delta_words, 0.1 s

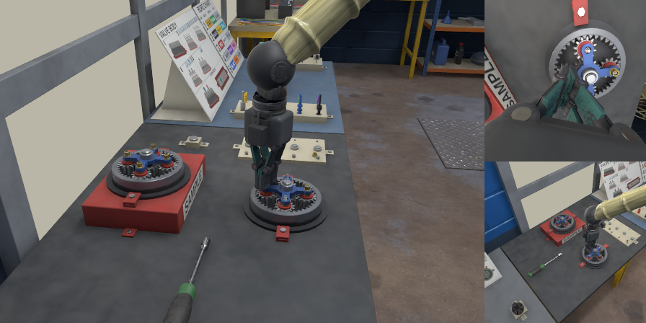R 49 441 751, -1 100 0, 83 1 -56, 0. Base. Camera 509, 0 47 88, 100 0 0

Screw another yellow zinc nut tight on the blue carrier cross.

R up 1 cw 1 B500500500
